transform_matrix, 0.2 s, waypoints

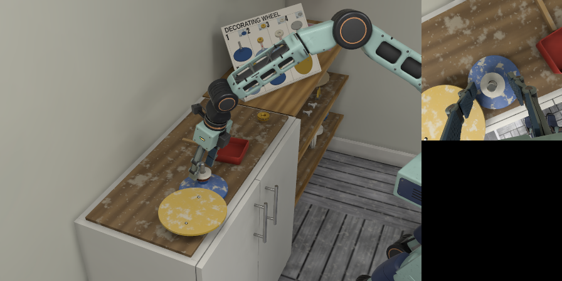R 566 424 103, 30 4 -95, 17 -99 1, 68. Camera -348 1213 1018, 61 -55 -56, -69 -72 -4
matrix: 0.940 0.169 0.297 0.566 0.163 -0.986 0.043 0.424 0.300 0.008 -0.954 0.103; gripper: 0.068

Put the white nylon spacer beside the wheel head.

matrix: 0.938 0.169 0.301 0.566 0.164 -0.986 0.043 0.424 0.304 0.009 -0.953 0.100
